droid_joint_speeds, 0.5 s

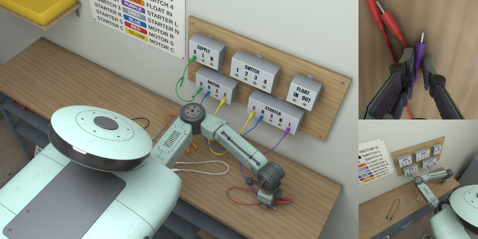R joints -9 90 86 117 -83 -95 -22, 549 -333 20, 16 -2 -99, -98 -8 -15, 11. Torso joints 621. Base. Camera -238 -488 1410, 52 37 -77, 56 -83 -1

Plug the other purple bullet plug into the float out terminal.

[0.00, 0.00, 0.00, 0.00, 0.01, 0.00, 0.00, 0.78, 0.000, 0.000, 0.000, 0.000]
